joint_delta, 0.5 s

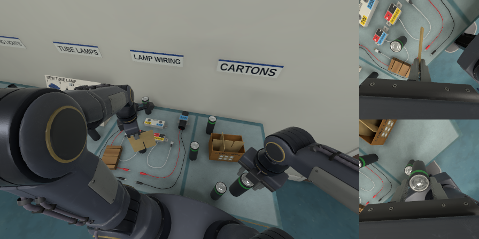R joints -32 -8 -4 131 -19 68 73, 251 -164 309, 0 1 -100, -59 -81 -1, 49. L joints 101 -22 81 120 3 57 -74, 330 286 285, 0 0 -100, -81 -59 0, 2. Torso joints 590. Base. Camera 46 19 800, 62 16 -76, 25 -97 0

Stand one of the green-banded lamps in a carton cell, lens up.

R507486489503492508483494 L528348676438660533713501 B500500500
